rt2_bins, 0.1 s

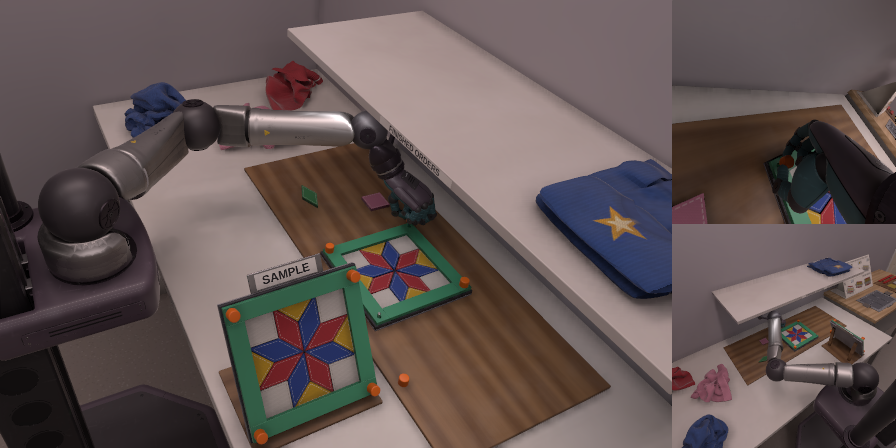R 695 -19 39, 0 0 -100, 65 -76 0, 4, tips 17 33 106, 18 59 108, 6 45 63, -10 43 56, -22 42 51. Base. Camera 52 -810 851, 39 67 -64, 89 -45 7

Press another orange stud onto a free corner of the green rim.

0 127 128 127 128 128 128 255 128 128 128 128 128 128 128 128 128 128 128 128 128 128 128 128 128 128
